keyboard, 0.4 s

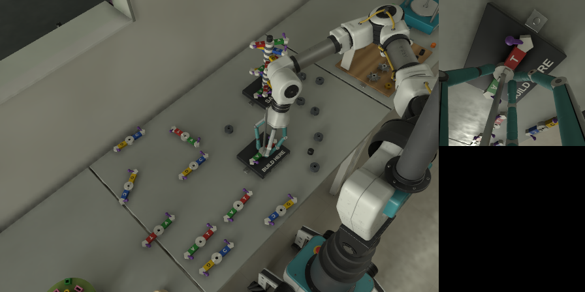R 106 1138 706, -17 95 -24, 72 -4 -69, 21, tips 0 -36 200, 6 4 200, -5 4 200. Base. Camera 1936, -5 84 55, 100 6 0

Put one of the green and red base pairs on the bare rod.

> f1 thumb 0 -24 1 index 2 7 1 middle -3 5 1
